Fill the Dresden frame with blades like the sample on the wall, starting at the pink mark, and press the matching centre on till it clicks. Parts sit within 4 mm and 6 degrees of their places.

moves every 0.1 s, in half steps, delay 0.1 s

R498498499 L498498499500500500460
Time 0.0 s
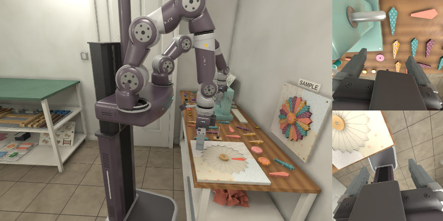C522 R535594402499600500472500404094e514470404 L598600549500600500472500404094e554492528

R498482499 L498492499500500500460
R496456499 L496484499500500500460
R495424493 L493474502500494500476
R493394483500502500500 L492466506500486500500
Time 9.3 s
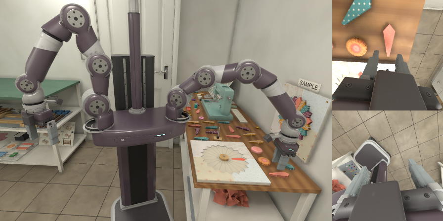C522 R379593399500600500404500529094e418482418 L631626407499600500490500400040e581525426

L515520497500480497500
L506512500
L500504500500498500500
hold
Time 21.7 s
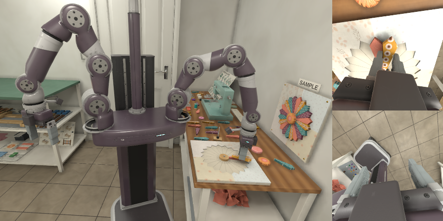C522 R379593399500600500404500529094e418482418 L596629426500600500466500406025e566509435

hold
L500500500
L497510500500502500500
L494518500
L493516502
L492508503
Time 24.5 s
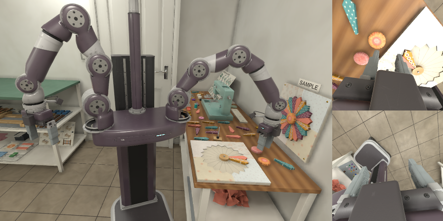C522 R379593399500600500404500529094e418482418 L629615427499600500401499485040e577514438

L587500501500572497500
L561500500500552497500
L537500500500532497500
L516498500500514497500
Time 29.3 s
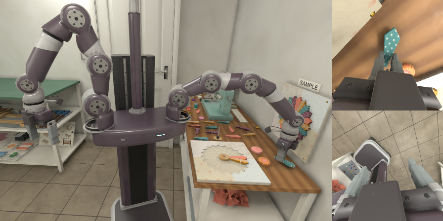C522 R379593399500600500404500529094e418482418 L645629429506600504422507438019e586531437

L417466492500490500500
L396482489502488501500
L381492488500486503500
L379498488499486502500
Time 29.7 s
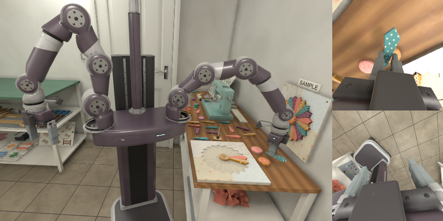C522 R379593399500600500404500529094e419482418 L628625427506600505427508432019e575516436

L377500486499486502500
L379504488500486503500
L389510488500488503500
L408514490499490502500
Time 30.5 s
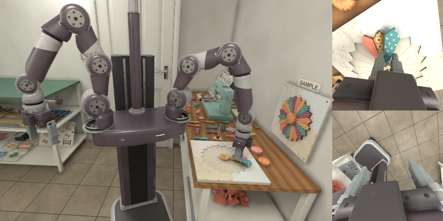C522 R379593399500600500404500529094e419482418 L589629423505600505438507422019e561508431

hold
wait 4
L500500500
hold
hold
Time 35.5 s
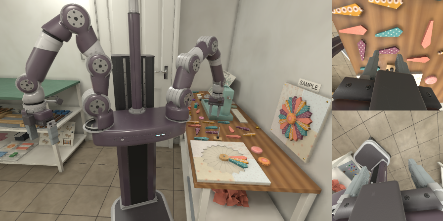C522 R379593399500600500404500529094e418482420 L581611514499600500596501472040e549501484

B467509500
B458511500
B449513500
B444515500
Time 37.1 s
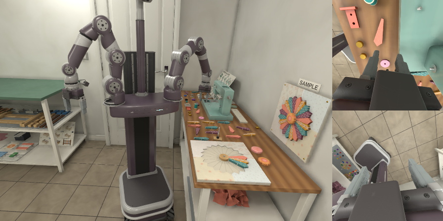C522 R376593472500600500404500529094e416482492 L578612586499600500596501472040e546501557

B470514523
B460518531
B453521537
B447523541
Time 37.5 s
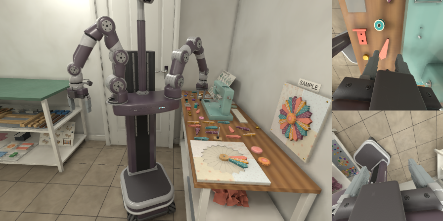C522 R383593483500600500402500519094e421482506 L574612617499600500598501481040e544501583

B444524543
B442524545
B442524545
B445524542
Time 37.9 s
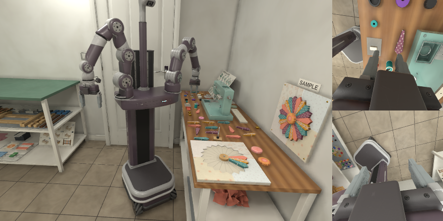C522 R390593498500600500400500507094e425482528 L563612654499600500600501493040e537501621

B450522538
B457519534
B466515527
B475511519
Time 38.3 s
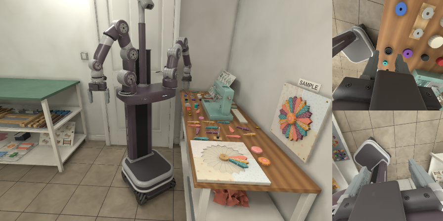C522 R396593515500600500400500495094e427482545 L549612690500600499600500505040e528501649

B486506511
hold
hold
hold
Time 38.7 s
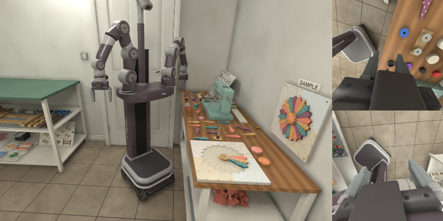C522 R396593517500600500400500493094e426482548 L546612695500600500600500507040e526501654

hold
hold
hold
L500498497
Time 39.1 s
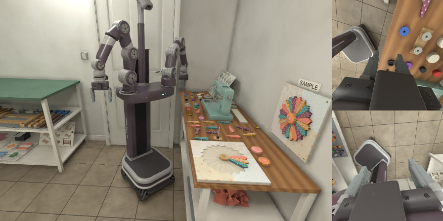C522 R396593517500600500400500493094e427482548 L546612695500600500600500507040e526501655

R501500496
hold
hold
L505512510
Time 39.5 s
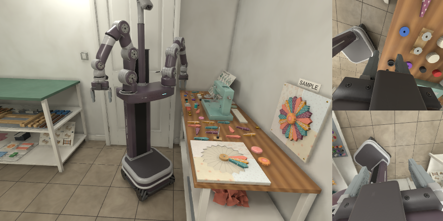C522 R396593517500600500400500493094e427482548 L546612695500600500600500507040e526501654

L512526523
L522540542
L530546563
L537542579
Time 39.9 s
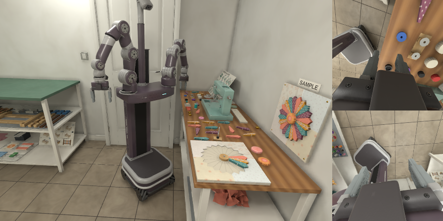C522 R396593517500600500400500493094e427482548 L550620704499600499600501507040e530510663

L544534590
L545522592
L542514586
L532514570
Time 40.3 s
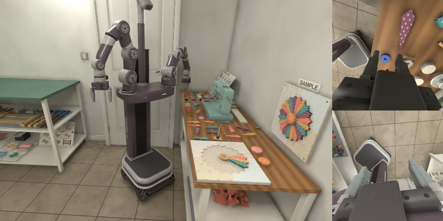C522 R396593517500600500400500493094e427482548 L560626724499600499600501507040e536526675

L524518552503500497500
L515516529
L506510511
L503504503
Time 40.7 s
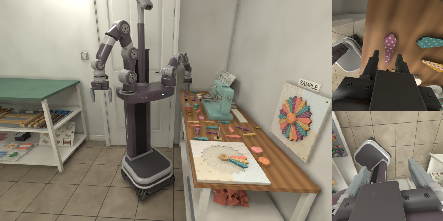C522 R396593517500600500400500493094e427482548 L563630731500600499600500507040e537535679

hold
hold
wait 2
L500496497
L501496496
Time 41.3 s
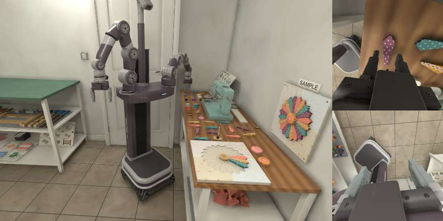C522 R396593517500600500400500493094e427482548 L563630732500600500600500507040e537535679

L501496496
hold
hold
L498518496502496501500
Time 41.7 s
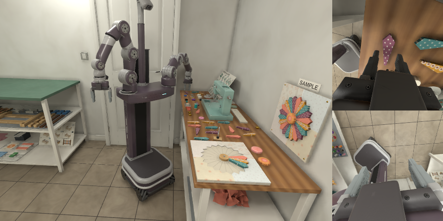C522 R396593517500600500400500493094e427482548 L563630731500600500600500507040e538535679

L498536493502492501500
L498534493
L498520496
L500508497
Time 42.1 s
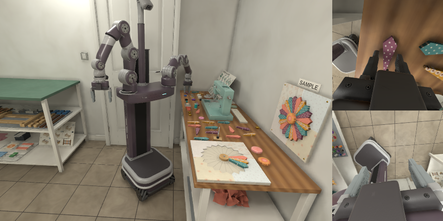C522 R396593517500600500400500493094e427482548 L563637731500600500599500511040e538539680

hold
hold
hold
L500498497500498500479
hold
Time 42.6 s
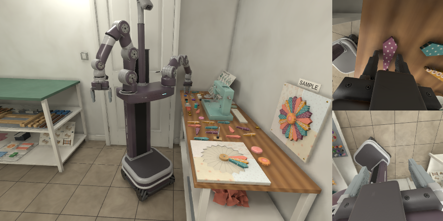C522 R396593517500600500400500493094e427482548 L563637731500600500599500511029e538539680

hold
hold
L500482497
L500458497500502500493
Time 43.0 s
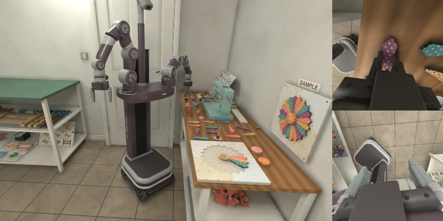C522 R396593517500600500400500493094e427482548 L563636731500600500599500511025e538538680

L500428494500502500504
L500398487500504500500
L503384469500512500500
L508388441499524502500
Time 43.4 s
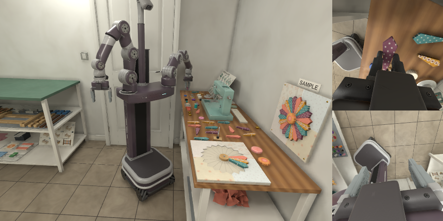C522 R396593517500600500400500493094e427482548 L564616728500600501600500506024e536523674

L512414413499536502500
L514452388499548502500
L516480374496554502500
L517492370496556502500
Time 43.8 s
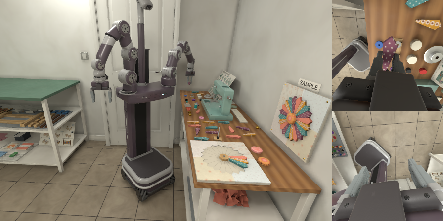C522 R396593517500600500400500493094e427482548 L567604705500600501596501473024e536506658

L517498370497556500500
L519500368497556500500
L517500367497558500500
L516498368497558500500
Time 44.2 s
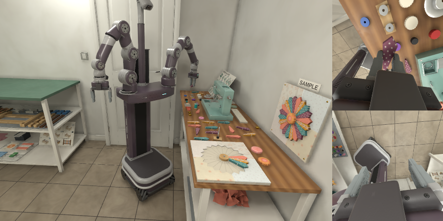C522 R396593517500600500400500493094e427482548 L571604673500600501572501431024e536497642

L517498370497556500500
L517500370497556500500
L517500370497556500500
L517500370497556500500
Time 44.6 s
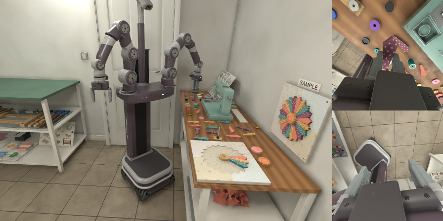C522 R396593516500600500400500493094e427482548 L574604649499600502543502410024e535493627

L517500370497558500500
L517500370497558500500
L517500370496556499500
L517500370496558499500
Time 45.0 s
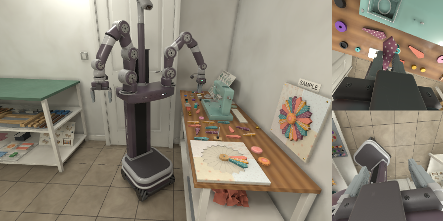C522 R396593516500600500400500493094e427482548 L577604620500600502501502400024e535492615

L517500370496558502500
L520500369496556502500
L518500378497552500500
L514500388497548500500
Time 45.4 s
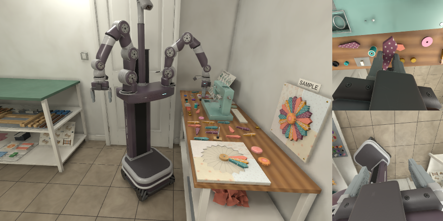C522 R397593516500600500400500493094e427482548 L581604593499600502460502408024e539493603

L511500414496538499500
L509500444496526499500
L506498468497514500500
L502498489
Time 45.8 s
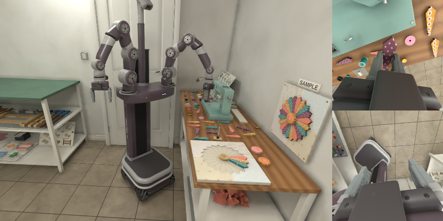C522 R396593516500600500400500493094e427482548 L583604579500600500442500419024e541495597

hold
hold
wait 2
L499502502
hold
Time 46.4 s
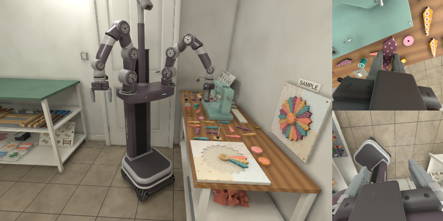C522 R396593516500600500400500493094e427482548 L583604579500600500442500419024e541495597

hold
hold
B502499499
B508495495
B515489489
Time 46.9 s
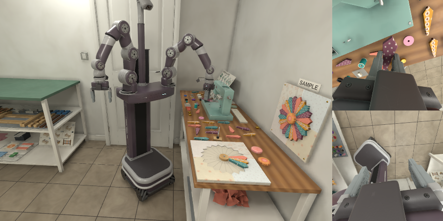C522 R396593516500600500400500494094e427482547 L583604577500600500441500419024e541495595

B523483484
B531477479
B538472475
B543468471
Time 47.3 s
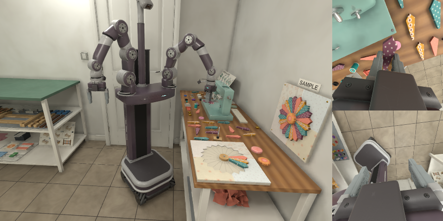C522 R392593503500600500400500500094e424482533 L582604553500600500436500423024e541495574

B547466468
B550463466
B553461464
L498498499 B554460463
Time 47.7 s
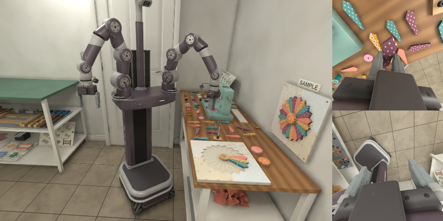C522 R384593486500600500400500509094e418482509 L578605518500600500430500429024e539495538

B553460463
B551461465
B548464467
B544467470
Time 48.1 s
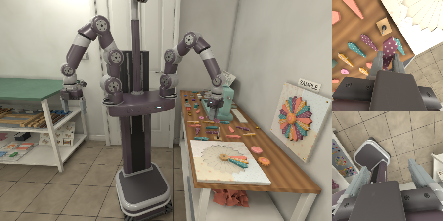C522 R372593465500600500402500520094e409482486 L568605476500600501422500437024e532495501

B539471473
B533476477
B526481482
B519487487
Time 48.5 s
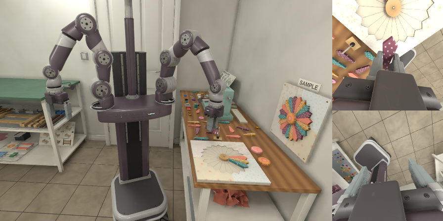C522 R363593452500600500404500528094e401482471 L559604447500600501417500444024e525495478

B511493493
hold
hold
hold
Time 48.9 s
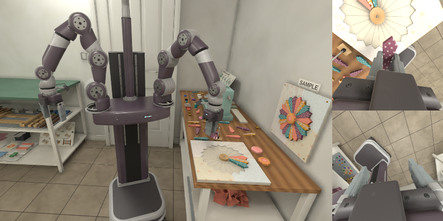C522 R360593450500600500404500530094e400482469 L557604441500600500416500445024e524495474

hold
hold
R498502499 L498502499
R500512500e500514500 L500512500e500514500
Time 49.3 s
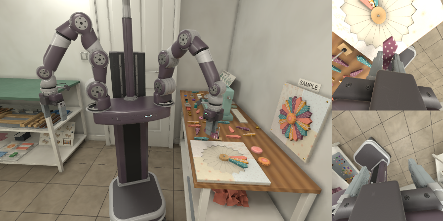C522 R361593450500600500404500530094e400482469 L557605441500600500416500445024e525495473

R500530503e502532501 L500528503e500530500
R500544503e498542499 L500542503e500542500
R500548500e493544496 L500550500e503546497
R500546500e494542498 L500548500e503544497
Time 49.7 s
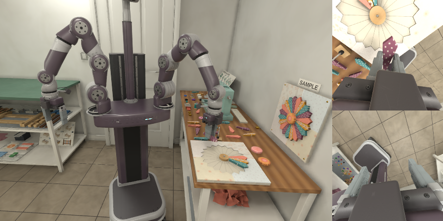C522 R361602450500600500404500530094e399490468 L557614442500600500416500445024e525504473

R500542500e498540499 L500540500e500540500
R500534500e504538501 L500532500e497538503
R500522500e513536506 L500522500e493530505
hold
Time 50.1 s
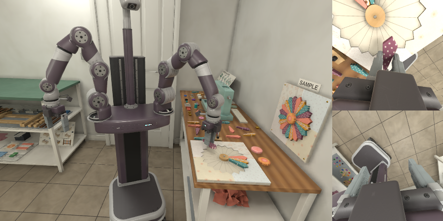C522 R361610450500600500404500530094e400499469 L557621441500600500416500445024e525512473

hold
R499500502
hold
hold
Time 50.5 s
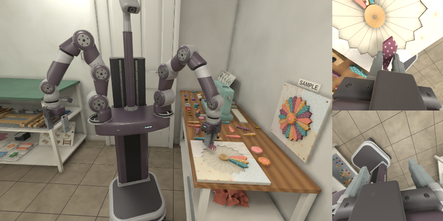C522 R361610450500600500404500530094e400499469 L557621441500600500416500445024e525512474

L508504494
L519506484
L538508472
L555510458
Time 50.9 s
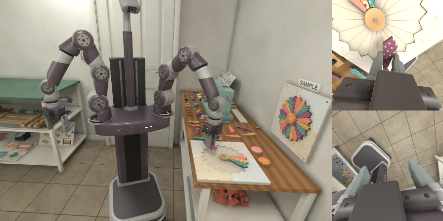C522 R361610450500600500404500530094e400499469 L560622439499600500416500445024e528515470

L568510445
L576508439
L578508438497498497500
L574510442
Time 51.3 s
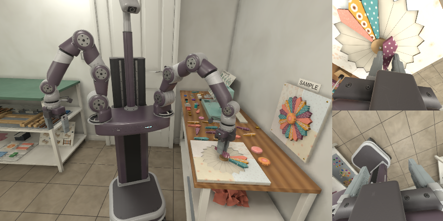C522 R361610450500600500404500530094e400499469 L575625426499600501417500445024e538524462

L559514453
L544518464
L525514480
L512510492500500497500
